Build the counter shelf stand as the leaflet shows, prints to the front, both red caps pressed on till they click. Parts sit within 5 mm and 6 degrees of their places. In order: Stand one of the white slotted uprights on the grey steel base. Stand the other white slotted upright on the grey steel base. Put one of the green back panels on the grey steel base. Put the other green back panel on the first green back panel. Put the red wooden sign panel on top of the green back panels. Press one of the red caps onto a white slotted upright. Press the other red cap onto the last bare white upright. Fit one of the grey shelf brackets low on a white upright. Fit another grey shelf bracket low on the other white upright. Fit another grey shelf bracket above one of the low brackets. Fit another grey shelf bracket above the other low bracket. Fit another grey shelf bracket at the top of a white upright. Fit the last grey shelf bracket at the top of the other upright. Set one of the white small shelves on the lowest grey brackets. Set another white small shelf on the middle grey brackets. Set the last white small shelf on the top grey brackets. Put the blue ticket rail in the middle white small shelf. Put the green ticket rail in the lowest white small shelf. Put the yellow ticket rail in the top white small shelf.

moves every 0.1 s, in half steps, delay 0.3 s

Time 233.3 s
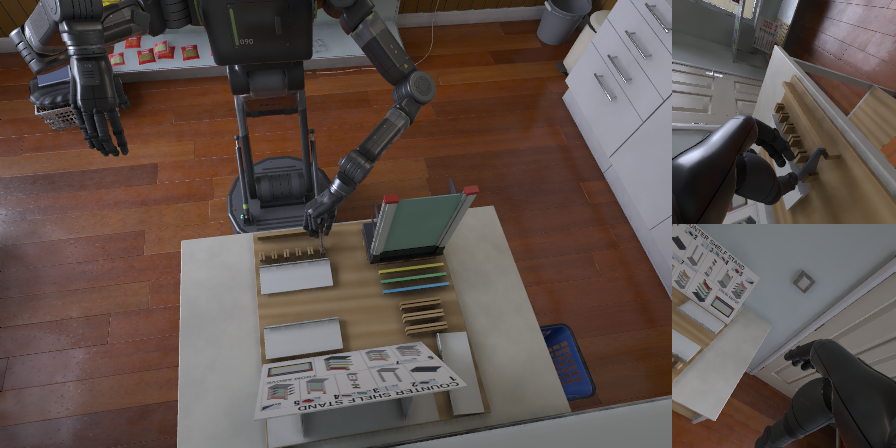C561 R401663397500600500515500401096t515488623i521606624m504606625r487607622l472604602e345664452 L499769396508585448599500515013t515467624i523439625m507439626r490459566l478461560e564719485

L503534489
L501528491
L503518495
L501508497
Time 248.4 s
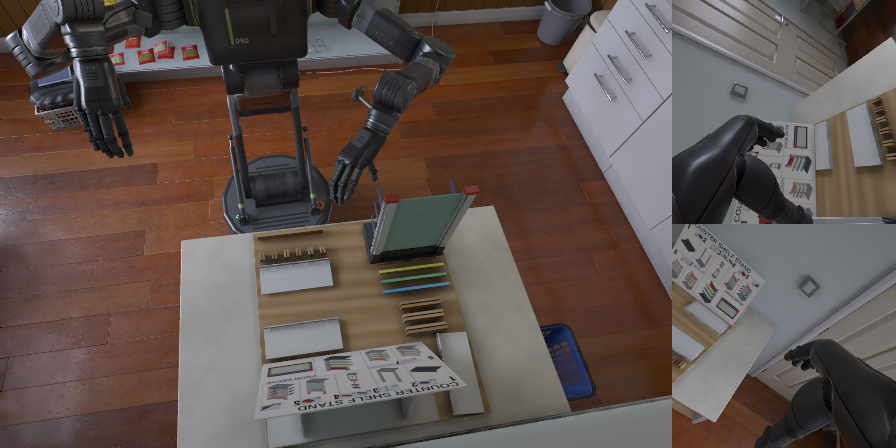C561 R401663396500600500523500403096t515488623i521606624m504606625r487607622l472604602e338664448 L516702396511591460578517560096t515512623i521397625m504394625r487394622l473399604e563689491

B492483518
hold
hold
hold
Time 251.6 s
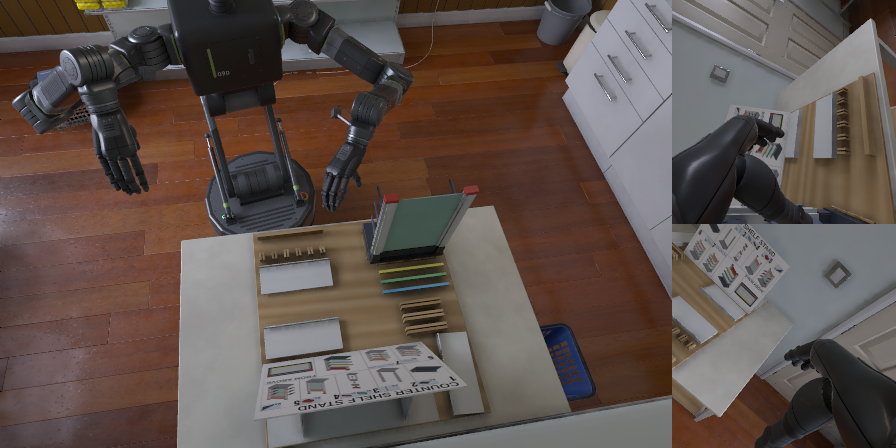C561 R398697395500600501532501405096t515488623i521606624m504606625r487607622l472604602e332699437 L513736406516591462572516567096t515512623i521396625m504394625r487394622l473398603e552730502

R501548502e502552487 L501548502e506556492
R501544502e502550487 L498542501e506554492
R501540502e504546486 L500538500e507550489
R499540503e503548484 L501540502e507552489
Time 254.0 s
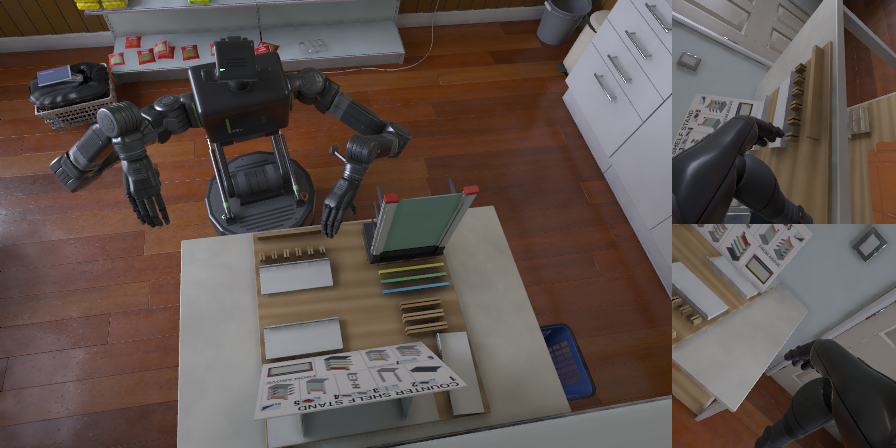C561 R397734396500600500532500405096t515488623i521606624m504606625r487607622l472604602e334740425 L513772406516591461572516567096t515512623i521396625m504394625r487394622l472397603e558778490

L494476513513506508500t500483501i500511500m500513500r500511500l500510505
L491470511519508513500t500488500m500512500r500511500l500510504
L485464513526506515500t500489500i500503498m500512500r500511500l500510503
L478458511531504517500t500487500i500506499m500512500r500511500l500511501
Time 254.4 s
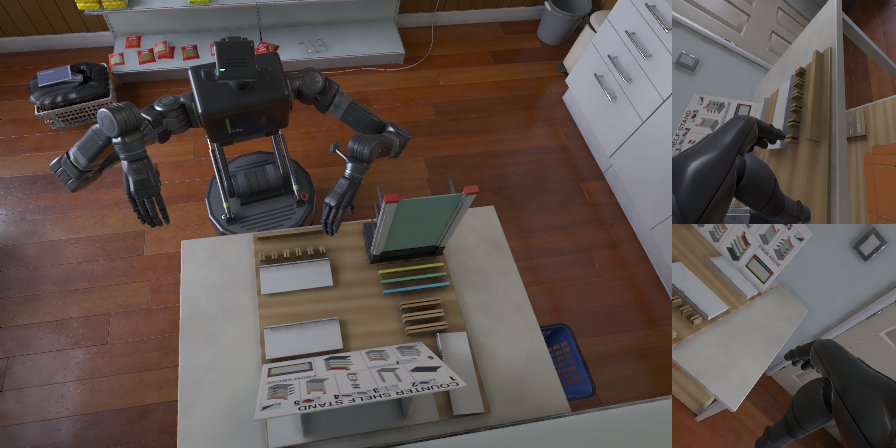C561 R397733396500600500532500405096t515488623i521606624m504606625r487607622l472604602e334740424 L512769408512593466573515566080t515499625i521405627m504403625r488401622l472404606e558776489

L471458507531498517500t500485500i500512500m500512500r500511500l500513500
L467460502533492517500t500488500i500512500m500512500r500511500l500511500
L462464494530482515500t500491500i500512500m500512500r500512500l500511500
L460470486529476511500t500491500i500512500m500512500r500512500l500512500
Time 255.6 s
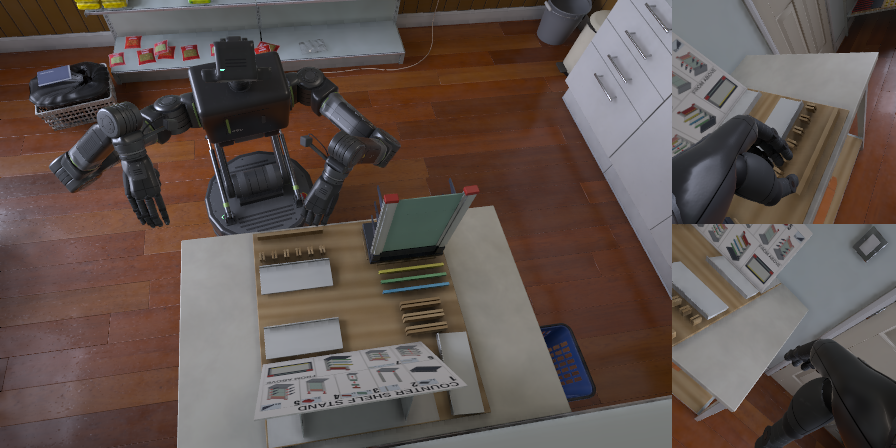C561 R397734396500600500532500405096t515488623i521606624m504606625r487607622l472604602e334740424 L491754403489598514541491591015t515466623i521437625m504438625r488437622l472435609e542756464

L469510462497464492500t500505502i500498501m500499501
L472514461491464490500t499510503m500498501
L478522459484466490500
L482526459479470488500
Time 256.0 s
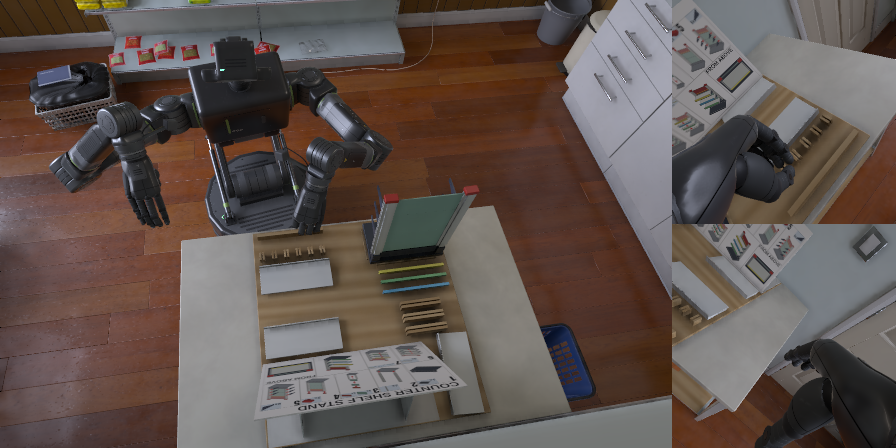C561 R397734396500600500532500405096t515488623i521606624m504606625r487607622l472604602e334740424 L484755395488598514516488598000t516457621i521443624m504440624r488437622l472435609e535753458

L488532464477476487500
L493534466475480487500e497514497
L497538472477484489500
L499540477480488492500
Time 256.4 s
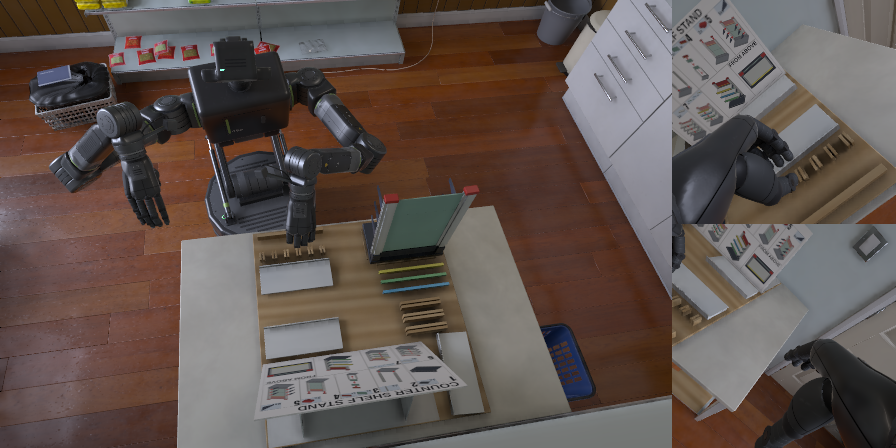C561 R397734396500600500532500405096t515488623i521606624m504606625r487607622l472604602e334740424 L480761386494600500494500600016t515468624i521438626m504438625r488437622l472435609e531754456

L501536485487494494500
L501530491492496496500
L503518495
L502506499498500501500
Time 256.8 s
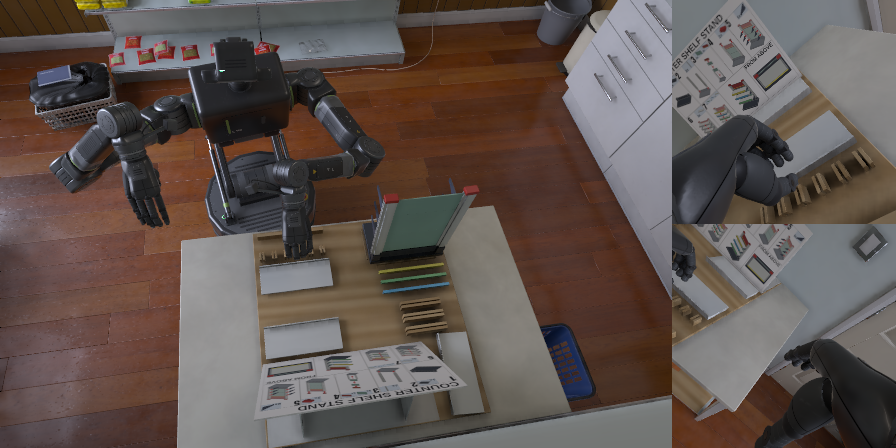C561 R397734396500600500532500405096t515488623i521606624m504606625r487607622l472604602e334740424 L479769380501599486486514598016t515468624i521438626m504438625r488437622l472435609e532758456

hold
hold
hold
hold
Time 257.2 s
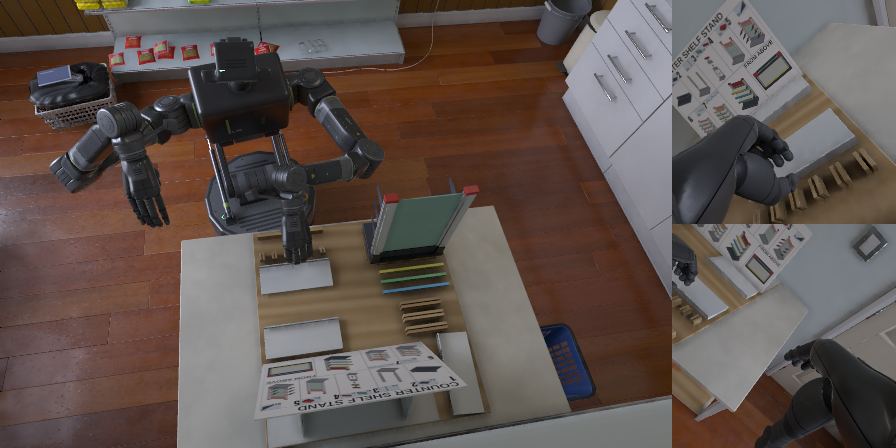C561 R397734396500600500532500405096t515488623i521606624m504606625r487607622l472604602e334740424 L480771379502599485485515598016t515468624i521438626m504438625r488437622l472435609e532760456

hold
L501496504
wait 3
L502506499
L501516497
L503528495
L503534495
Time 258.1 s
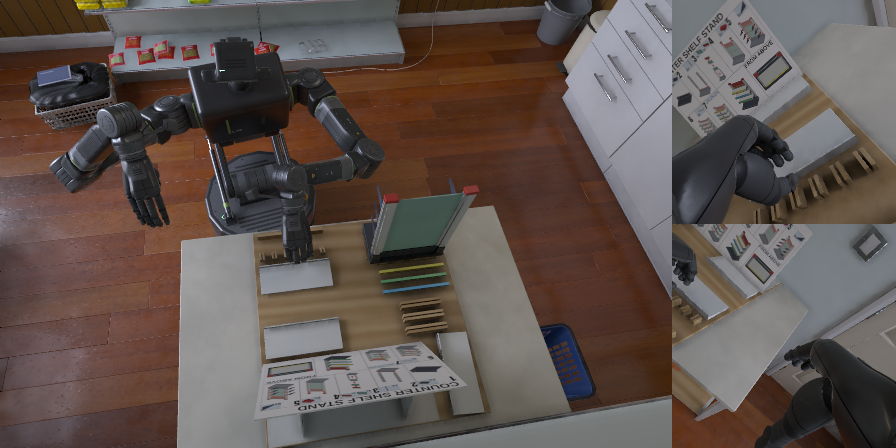C561 R397734396500600500532500405096t515488623i521606624m504606625r487607622l472604602e334740424 L480772379502599485485516598016t515468624i521438626m504438625r488437622l472435609e532760456

L503528495
L501518497
L502508499
L501504502
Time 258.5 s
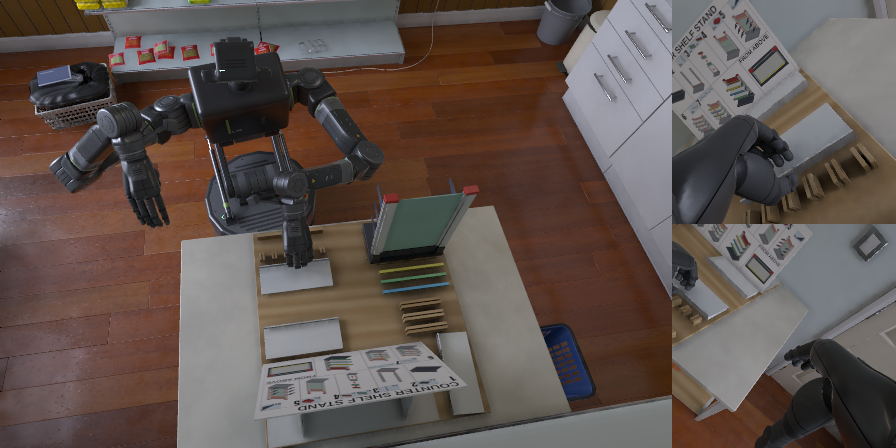C561 R397734396500600500532500405096t515488623i521606624m504606625r487607622l472604602e334740424 L480778378502599485485515598016t515468624i521438626m504438625r488437622l472435609e532763456

hold
hold
L501498502t500497500i500504500m500503500r500504500l500503500
Lt500495500i500506500m500505500r500506500l500505500
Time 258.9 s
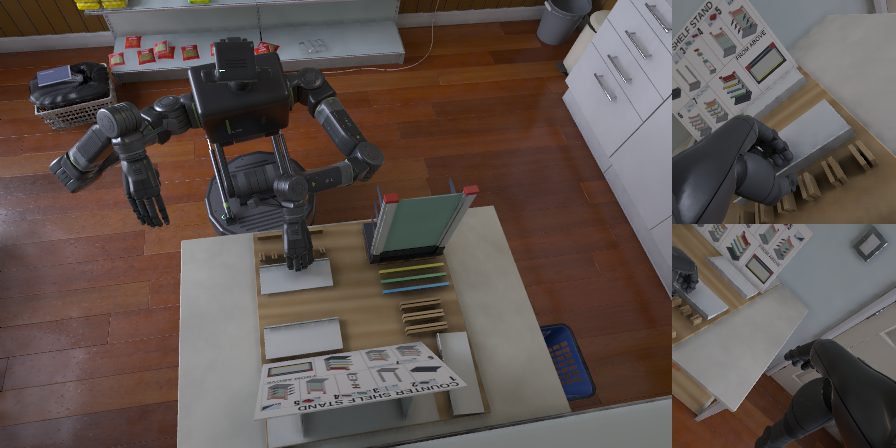C561 R397734396500600500532500405096t515488623i521606624m504606625r487607622l472604602e334740424 L480779377502599485485515598016t515468624i521438626m504438625r488437622l472435609e532764457

Lt500495500i500506500m500505500r500506499l500506500
Lt500495500i500507500m500505500r500506499l500506500
Lt500496500i500507500m500505500r500506500l500506500
Lt500496500i500506499m500505500l501506500
Lt500495500i500502499m500505500r500499500
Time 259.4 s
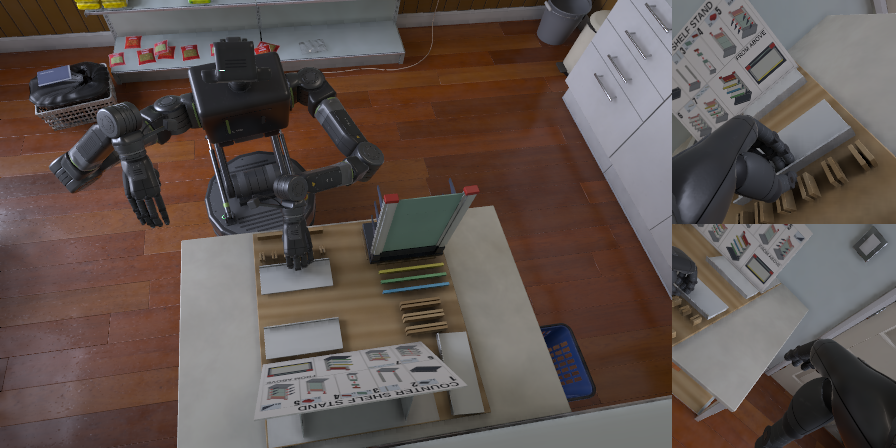C561 R397734396500600500532500405096t515488623i521606624m504606625r487607622l472604602e334740424 L480779377502599485485515598006t515464624i521443626m504443625r488443622l472441609e532764457

Lt500494498i499506498m500501499r500501499l500506500
Lt501486494i499510496m500503497r500502499
Lt503479490i499515494m500505496
Lt503478490m501506497
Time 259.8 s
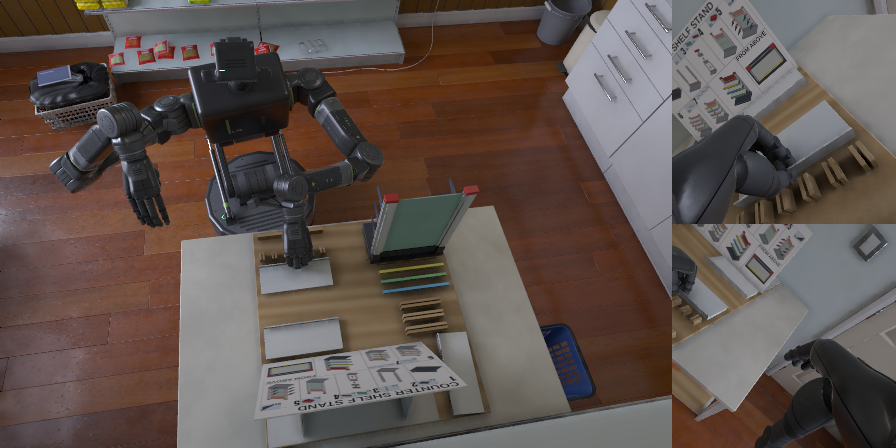C561 R397734396500600500532500405096t515488623i521606624m504606625r487607622l472604602e334740424 L480779377502599484485516598000t515462625i521446626m504446626r487446622l473447609e532764457

Lr501503499
L501496502i496514494
L499494504
L500484506
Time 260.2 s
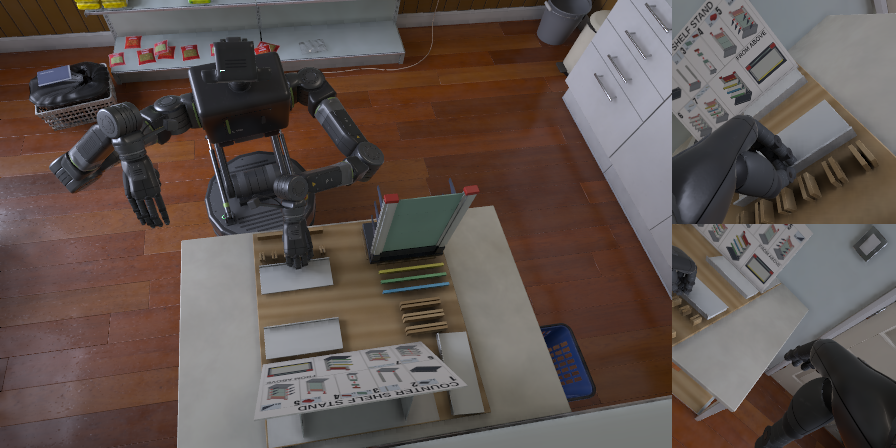C561 R397734396500600500532500405096t515488623i521606624m504606625r487607622l472604602e334740424 L480779377502599485485516598000t516460624i524448626m505447625r487447621l472451610e532764457

L501472508
L501458510
L499450511
L501446516e502468499
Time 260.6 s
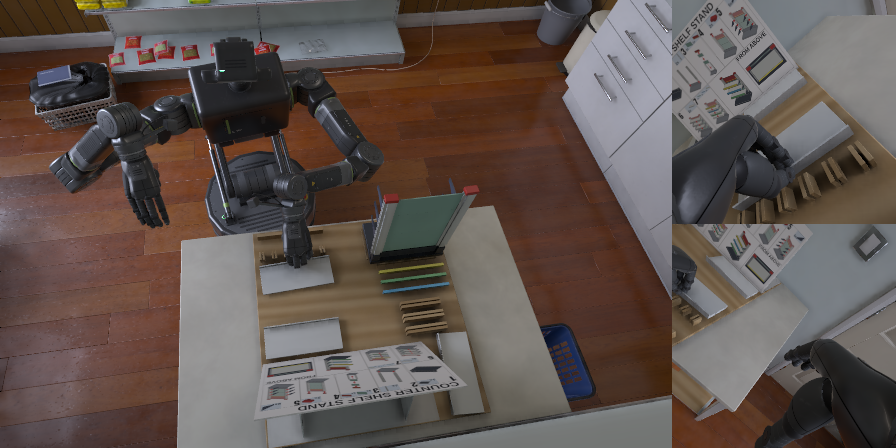C561 R397734396500600500532500405096t515488623i521606624m504606625r487607622l472604602e334740424 L480777378502599485485515598000t515460624i518447626m505447625r488448621l472451609e532763456

L506450523497502499500
L515452539496504499500i501516494
L524450560494506500500
L535448579492508501500
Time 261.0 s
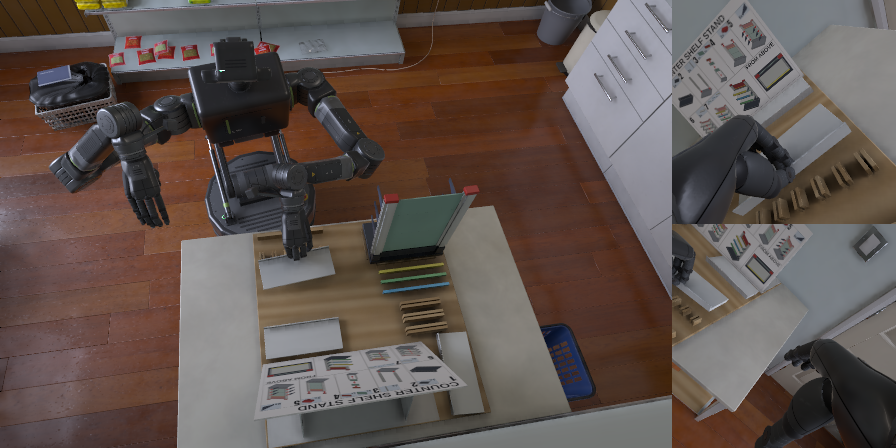C561 R397734396500600500532500405096t515488623i521606624m504606625r487607622l472604602e334740424 L480769380502599485485516598000t515459624i518447626m505447625r488449621l472451609e532759456

L543450593491510499500
L550456601492510501500
L554462606494510500500e567496570
L558470605498508501500e565496575
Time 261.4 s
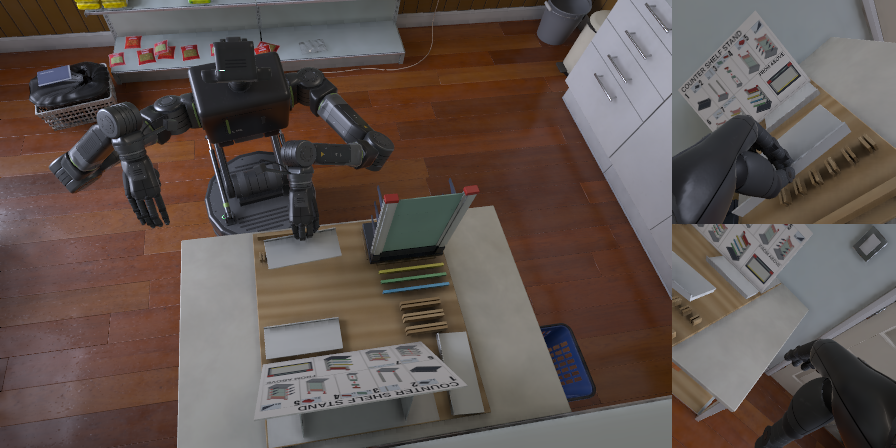C561 R397734396500600500532500405096t515488623i521606624m504606625r487607622l472604602e334740424 L486758395502598479491521597000t515459624i518447626m505447625r488449621l472451609e542756464

L560474605501506502500e560498581
L564480603503504503500
L569484601506502504500
L576488597i501517493
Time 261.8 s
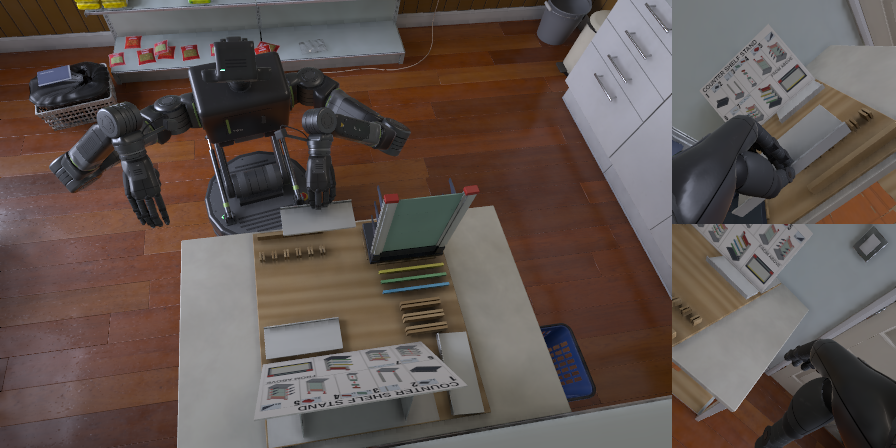C561 R397734396500600500532500405096t515488623i521606624m504606625r487607622l472604602e334740424 L497751415500597475496525597000t515459624i518447626m505447625r488449621l472451609e555755479

L580492589505498503500
L591496579505498503500
L602500561505496503500i503518492m500504498
L610502533500496500500
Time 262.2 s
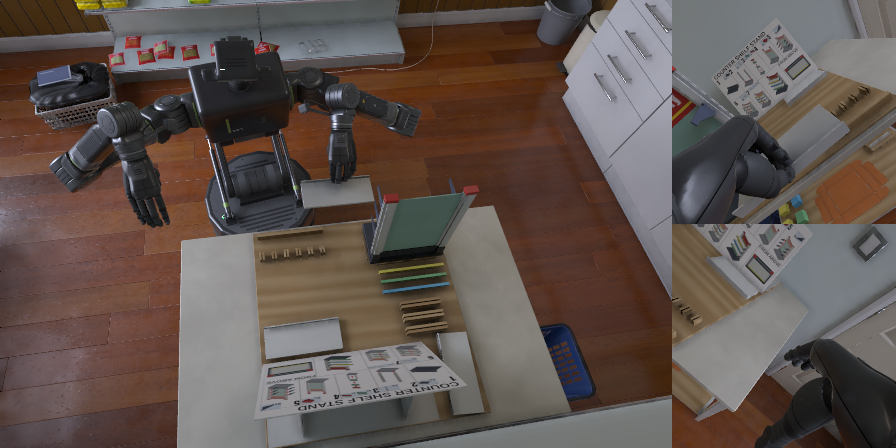C561 R397734396500600500532500405096t515488623i521606624m504606625r487607622l472604602e334740424 L512749434498597477496522597000t514459624i516447626m505447625r488449621l472451609e565757500

L611504499496496495500
L608508469491496492500t501479491i498513495r500501500
L597508443489496493500
L584508428489496493500
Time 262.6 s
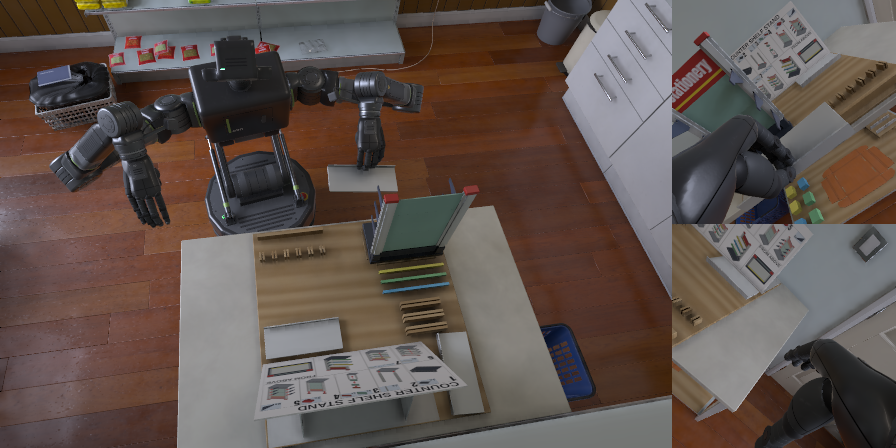C561 R398733397500600500532500405096t515488623i521606624m504606625r487607622l472604602e334740424 L533750442498597478493522597000t516460624i523448626m505446625r488449621l472451609e569759523

L567508421489498493500i499516493m500506497e499516465
L549506425491498492500
L535504434492498494500
L520502445
